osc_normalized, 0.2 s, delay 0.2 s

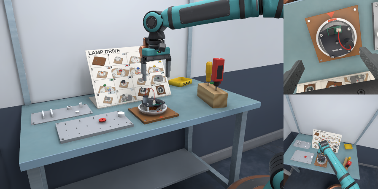R 600 -86 173, 0 0 -100, 73 69 0, 103. Base. Camera 369 840 410, 29 -90 -32, -95 -30 -3

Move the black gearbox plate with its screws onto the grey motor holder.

[0.000, 0.000, 0.000, 0.000, 0.000, 0.004, -0.88, 0.000, 0.000, 0.000]
